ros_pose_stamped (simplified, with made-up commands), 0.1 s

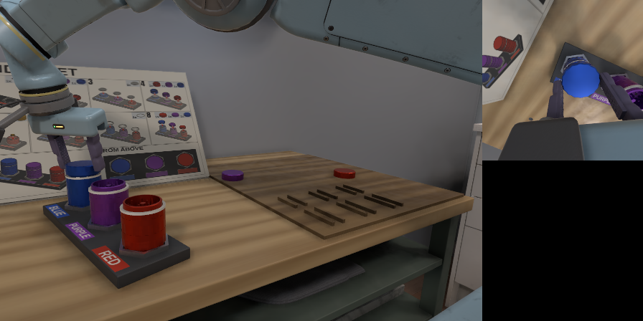R 646 410 90, 20 -18 -96, -66 -75 0, 50. Base. Camera 73 430 206, 83 -51 -21, -52 -85 2
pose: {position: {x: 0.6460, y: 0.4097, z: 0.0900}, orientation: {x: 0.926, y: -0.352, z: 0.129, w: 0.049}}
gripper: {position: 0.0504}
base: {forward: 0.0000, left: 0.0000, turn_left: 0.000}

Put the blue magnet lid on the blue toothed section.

pose: {position: {x: 0.6460, y: 0.4097, z: 0.0860}, orientation: {x: 0.926, y: -0.352, z: 0.130, w: 0.050}}
gripper: {position: 0.0408}
